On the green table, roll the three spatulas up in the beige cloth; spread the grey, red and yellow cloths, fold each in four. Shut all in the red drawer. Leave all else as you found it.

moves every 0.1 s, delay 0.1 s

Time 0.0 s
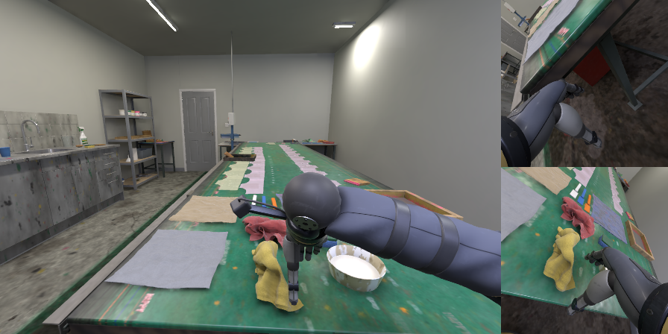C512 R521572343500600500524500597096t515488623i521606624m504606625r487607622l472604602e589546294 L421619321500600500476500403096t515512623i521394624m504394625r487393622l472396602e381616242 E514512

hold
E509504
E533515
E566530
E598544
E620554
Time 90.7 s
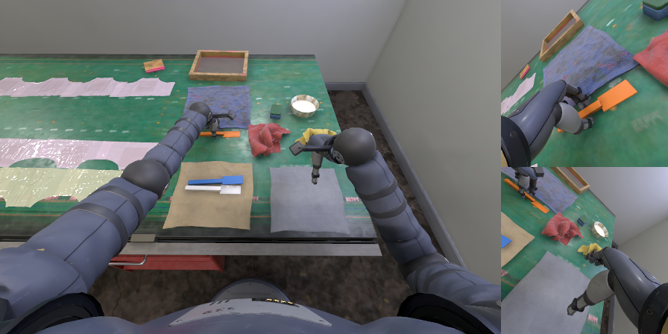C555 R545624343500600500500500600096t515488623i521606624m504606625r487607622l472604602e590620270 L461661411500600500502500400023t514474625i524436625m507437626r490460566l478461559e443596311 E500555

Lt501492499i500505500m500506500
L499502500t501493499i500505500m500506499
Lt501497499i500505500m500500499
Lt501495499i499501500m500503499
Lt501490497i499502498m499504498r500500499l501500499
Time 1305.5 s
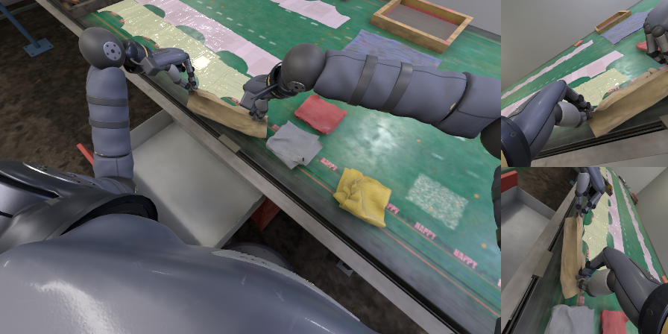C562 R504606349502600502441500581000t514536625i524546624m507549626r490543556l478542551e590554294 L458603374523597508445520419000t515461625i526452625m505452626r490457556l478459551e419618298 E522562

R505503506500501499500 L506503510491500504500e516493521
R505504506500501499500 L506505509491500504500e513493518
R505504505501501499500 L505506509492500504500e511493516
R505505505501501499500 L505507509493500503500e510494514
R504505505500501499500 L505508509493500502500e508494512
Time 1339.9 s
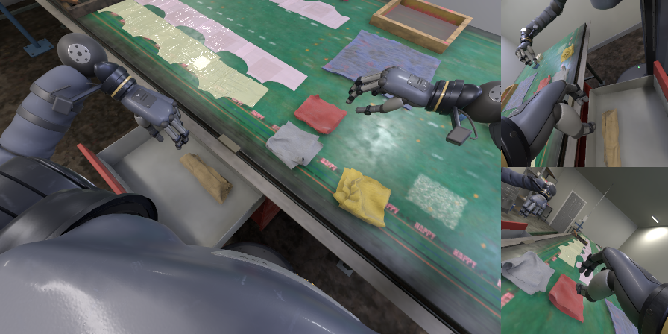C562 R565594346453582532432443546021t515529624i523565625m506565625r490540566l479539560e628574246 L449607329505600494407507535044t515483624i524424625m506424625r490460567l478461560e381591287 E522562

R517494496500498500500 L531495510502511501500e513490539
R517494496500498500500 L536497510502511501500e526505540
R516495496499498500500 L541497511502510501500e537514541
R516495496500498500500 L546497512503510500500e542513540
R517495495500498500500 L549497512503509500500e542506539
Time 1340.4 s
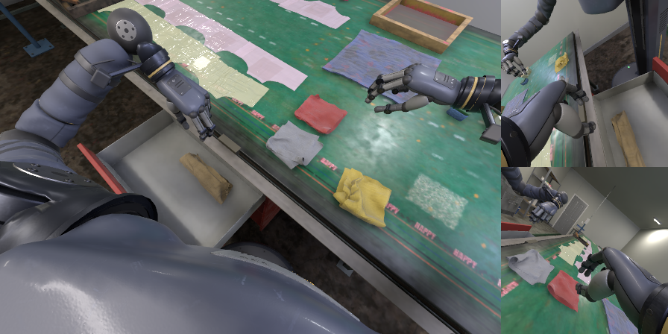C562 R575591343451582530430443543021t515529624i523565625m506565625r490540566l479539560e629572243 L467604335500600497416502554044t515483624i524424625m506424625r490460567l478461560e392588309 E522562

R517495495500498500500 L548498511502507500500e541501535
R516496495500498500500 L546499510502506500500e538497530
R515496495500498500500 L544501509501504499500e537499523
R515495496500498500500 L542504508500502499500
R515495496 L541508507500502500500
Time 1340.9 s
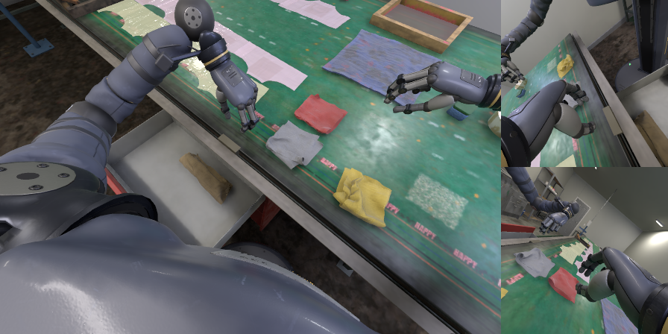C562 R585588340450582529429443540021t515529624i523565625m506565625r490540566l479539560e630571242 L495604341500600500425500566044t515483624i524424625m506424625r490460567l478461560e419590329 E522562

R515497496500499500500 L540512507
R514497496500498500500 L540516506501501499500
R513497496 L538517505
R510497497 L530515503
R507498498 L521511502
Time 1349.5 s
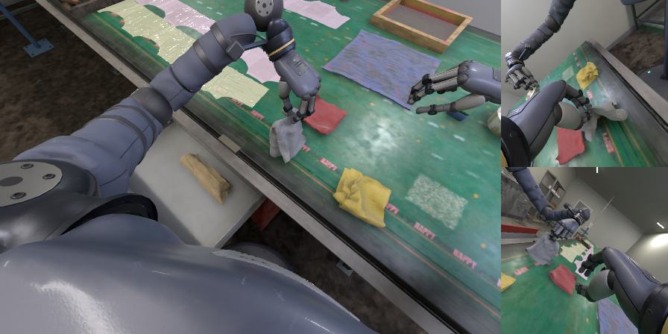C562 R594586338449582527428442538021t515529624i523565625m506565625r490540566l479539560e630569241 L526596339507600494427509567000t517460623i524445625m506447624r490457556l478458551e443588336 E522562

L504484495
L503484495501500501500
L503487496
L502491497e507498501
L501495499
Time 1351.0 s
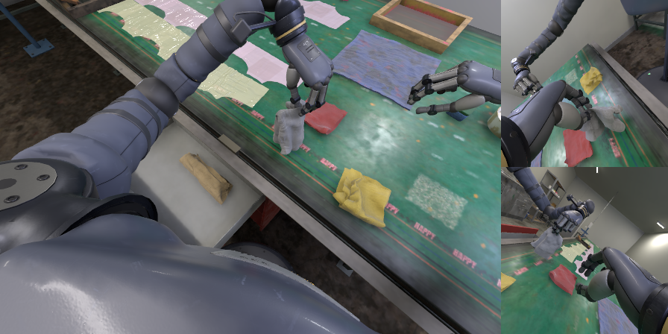C562 R594586338449582527428442538021t515529624i523565625m506565625r490540566l479539560e630569241 L528588337506600495427507567000t517460623i524445625m506447624r490457556l478458551e447584338 E522562

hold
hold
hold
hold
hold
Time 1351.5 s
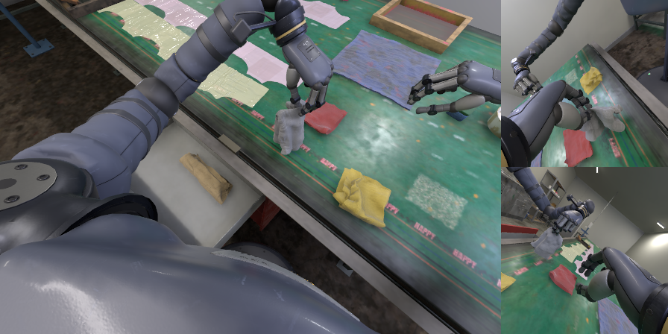C562 R594586338449582527428442538021t515529624i523565625m506565625r490540566l479539560e630569241 L528588337506600495427507567000t517460623i524445625m506447624r490457556l478458551e447584338 E522562

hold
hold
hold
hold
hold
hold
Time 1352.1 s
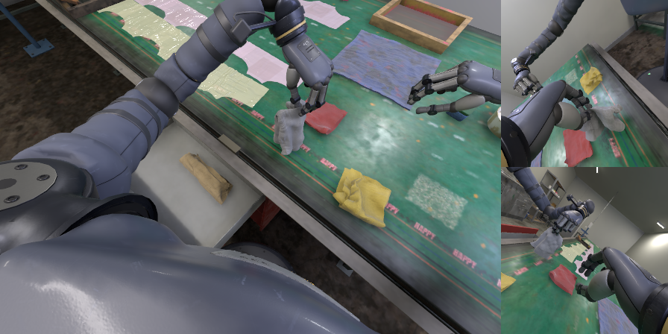C562 R594586338449582527428442538021t515529624i523565625m506565625r490540566l479539560e630569241 L528588337506600495427507567000t517460623i524445625m506447624r490457556l478458551e447584338 E522562

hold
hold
L492499502
L483498504
L473498507500501501500
L467498508e468490501
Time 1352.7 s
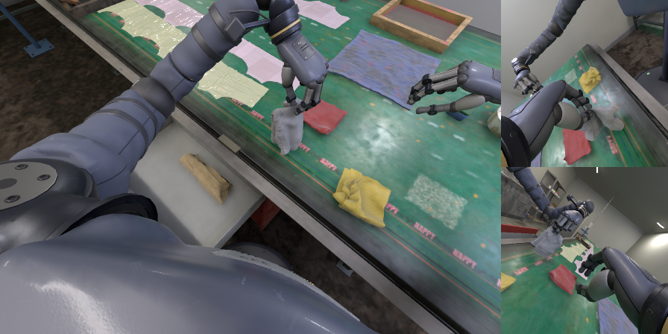C562 R594586338449582527428442538021t515529624i523565625m506565625r490540566l479539560e630569241 L524587338506600496426507567000t517460623i524445625m506447624r490457556l478458551e444584338 E522562

L465498508500500501500e464490499
L465497507e469494496
L466498507501500501500e470493495
L466499507e466487495
L466499506e467488493
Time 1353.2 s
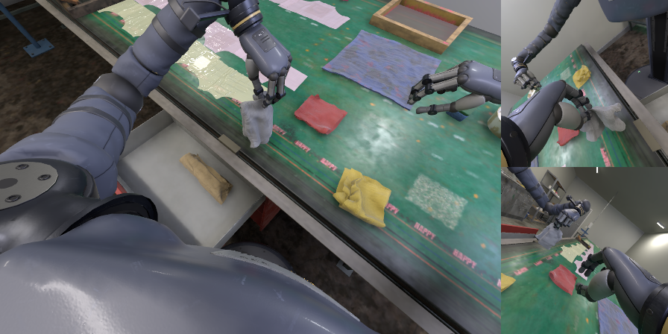C562 R594586338449582527428442538021t515529624i523565625m506565625r490540566l479539560e630569241 L506586342504600496427505568000t517460623i524445625m506447624r490457556l478458551e427580337 E522562

L465499506500500501500
L465499505
L466500504501500501500
L466500503501500502500
L465500502
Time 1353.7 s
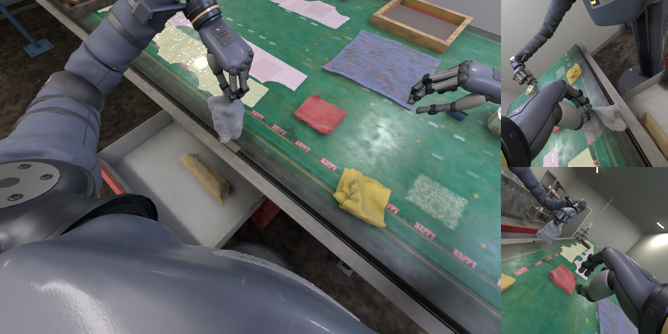C562 R594586338449582527428442538021t515529624i523565625m506565625r490540566l479539560e630569241 L486586345503600498427504568000t517460623i524445625m506447624r490457556l478458551e410575332 E522562

L464500501501500501500
L463501500
L463502499501500502500
L463502499501500502500
L463502498501500502500
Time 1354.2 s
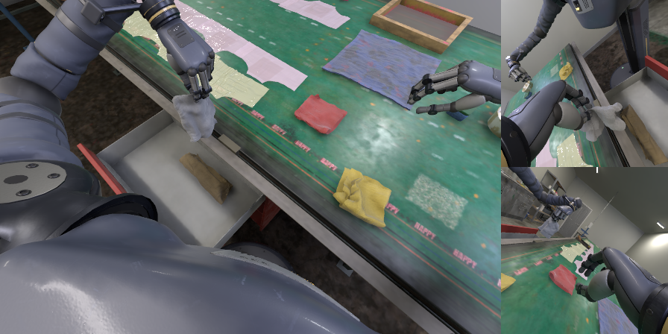C562 R594586338449582527428442538021t515529624i523565625m506565625r490540566l479539560e630569241 L466586346501600500427501568000t517460623i524445625m506447624r490457556l478458551e395571322 E522562

L463503498501500502500
L463503498501500502500
L463503498501500502500
L465503498501500502500
L466504499501500502500
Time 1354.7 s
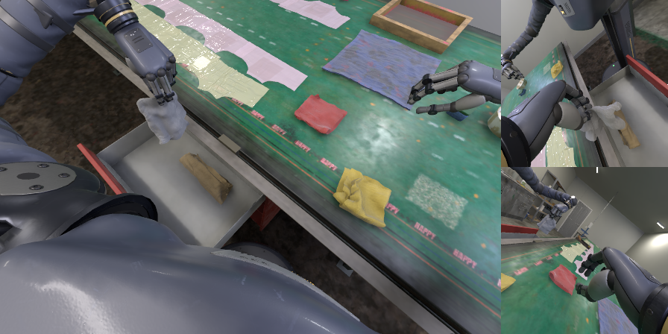C562 R594586338449582527428442538021t515529624i523565625m506565625r490540566l479539560e630569241 L443588345497600502427497568000t517460623i524445625m506447624r490457556l478458551e379558306 E522562

L467504501502500501500
L468505502502500501500
L470505504501501502500
L472506506
L473509507501500502500
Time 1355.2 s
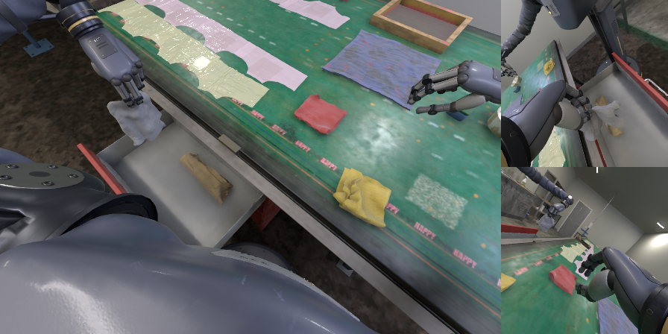C562 R594586338449582527428442538021t515529624i523565625m506565625r490540566l479539560e630569241 L427590346495600505427493568000t517460623i524445625m506447624r490457556l478458551e374547298 E522562

L473513507
L473517507501500502500
L473521508
L474525508502500501500
L475528509502500501500
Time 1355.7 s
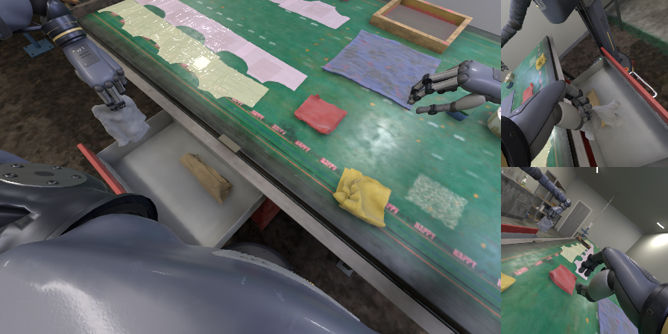C562 R594586338449582527428442538021t515529624i523565625m506565625r490540566l479539560e630569241 L412599351493600506427491568000t517460623i524445625m506447624r490457556l478458551e373543295 E522562

L476529509501500502500
L478531509501500502500
L480531509
L482531509501500501500
L485530509502500501500
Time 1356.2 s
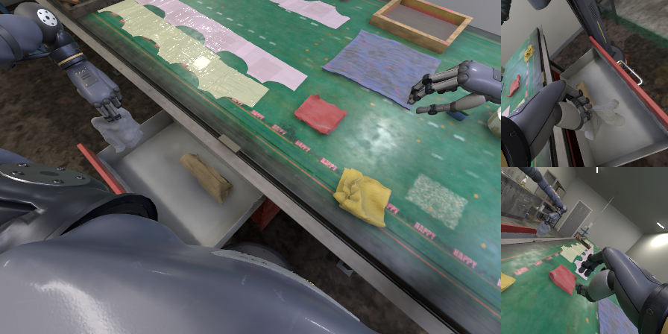C562 R594586338449582527428442538021t515529624i523565625m506565625r490540566l479539560e630569241 L399615356491599508427488568000t517460623i524445625m506447624r490457556l478458551e374547297 E522562

L488530508502500502500
L489530508
L490530509
L491532508501500501500
L491533507
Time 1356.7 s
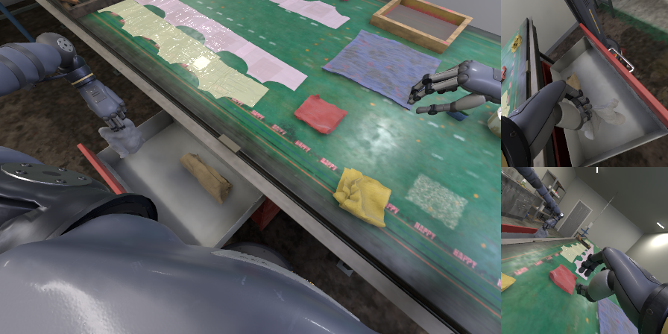C562 R594586338449582527428442538021t515529624i523565625m506565625r490540566l479539560e630569241 L391634361489599510427485567000t517460623i524445625m506447624r490457556l478458551e377561303 E522562

L492533506501500501500
L493533506501500501500
L495528505501500501500
L497521503501500501500
L499511501
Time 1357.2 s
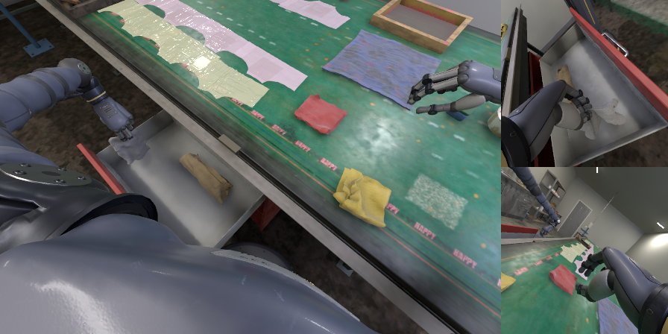C562 R594586337449582527428443538021t515529624i523565625m506565625r490540566l479539560e630569241 L387650364488599511428484567000t517460623i524445625m506447624r490457556l478458551e381570306 E522562

hold
hold
hold
hold
hold
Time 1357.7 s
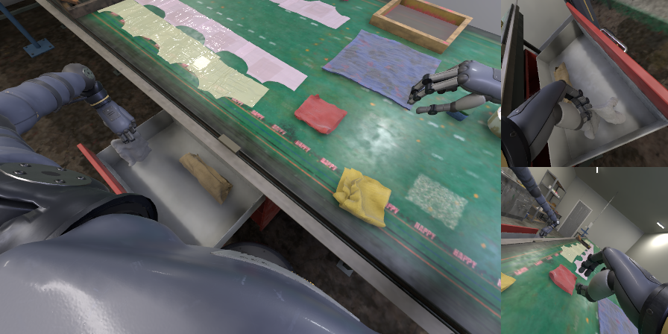C562 R594586338449582527428442538021t515529624i523565625m506565625r490540566l479539560e630569241 L387653364487598512428483567000t517460623i524445625m506447624r490457556l478458551e382572307 E522562

L500504500
L500509500
L500513500
L500515500
L501515499
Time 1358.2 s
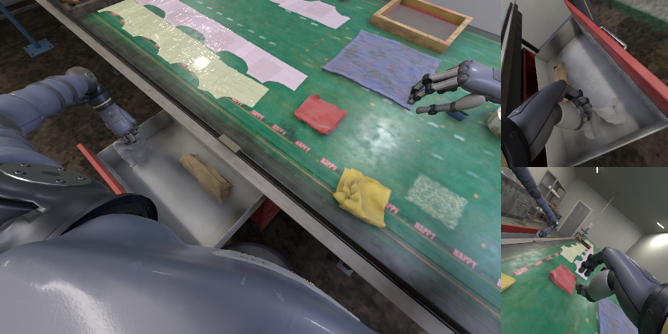C562 R594586338449582527428442538021t515529624i523565625m506565625r490540566l479539560e630569241 L387657364487598512428483567000t517460623i524445625m506447624r490457556l478458551e383574308 E522562

L503513498501500501500
L507512494502500502500
L510510490502500502500
L511509489502500502500
L510510490
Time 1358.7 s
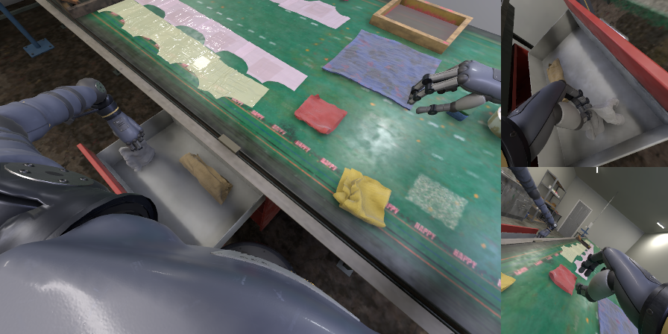C562 R594586338449582527428442538021t515529624i523565625m506565625r490540566l479539560e630569241 L390664362485598514428480567000t517460623i524445625m506447624r490457556l478458551e383576306 E522562

L510510491501500501500
L510510491502500502500
L510510491502500502500
L510509490501500501500
L510509491501500501500
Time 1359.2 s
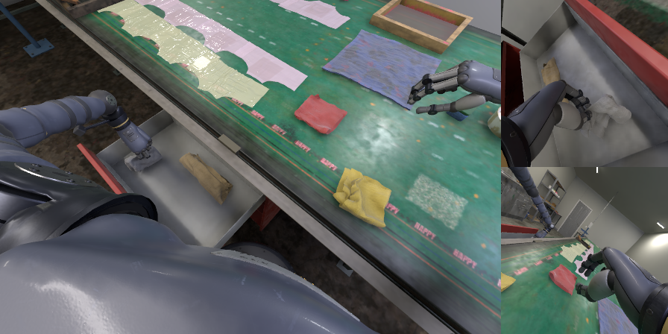C562 R594586338449582527428442538021t515529624i523565625m506565625r490540566l479539560e630569241 L395670357481597517429475566000t517460623i524445625m506448624r490457556l478458551e381575303 E522562

L509510491502500502500
L510511491502500502500
L510511491502500502500
L510511492
L509511492502500501500
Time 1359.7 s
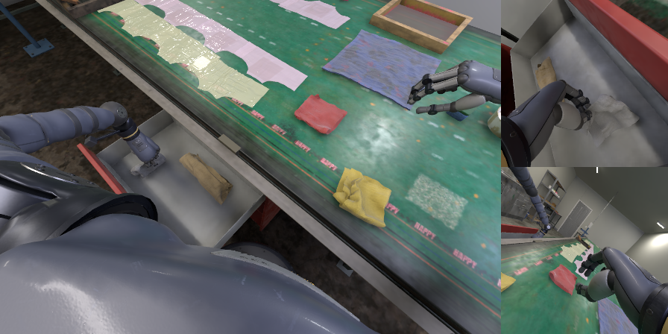C562 R594586338449582527428442538021t515529624i523565625m506565625r490540566l479539560e630569241 L401676352478596520430471565000t517460623i524445625m506448624r490457556l478458551e380575302 E522562

L509511491502500502500
L509511491502500502500
L510510491502500502500
L510510491
L510510491501500502500
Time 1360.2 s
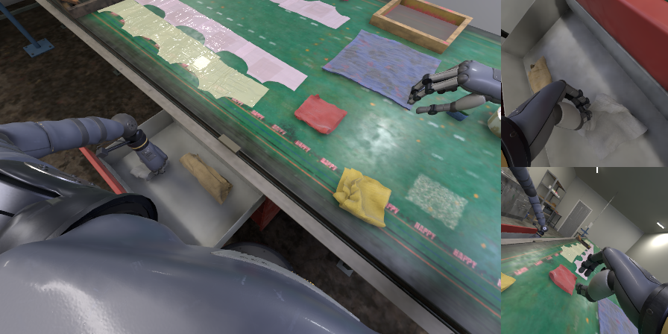C562 R594586338449582527428442538021t515529624i523565625m506565625r490540566l479539560e630569241 L406682347475594523431466564000t517460623i524445625m506448624r490457556l478458551e380577301 E522562

L509510491502500502500
L509508492
L507505494501500501500
L503502497
hold
